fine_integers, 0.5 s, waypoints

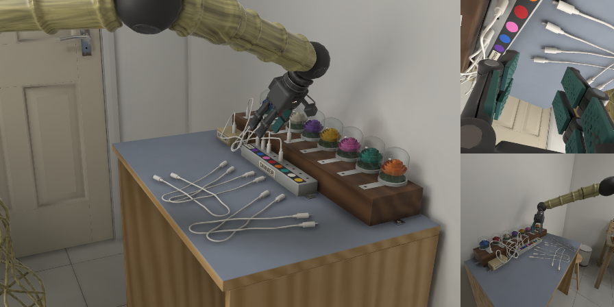R 867 -97 155, -30 49 -82, -85 -53 0, 51. Base. Camera 460 -1414 591, 22 91 -35, 97 -23 1
86657,-9717,15492,-23969,13314,7588,5087,0,0,0

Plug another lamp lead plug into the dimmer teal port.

84822,-16674,12696,-15435,19106,6442,5088,3,1,-4
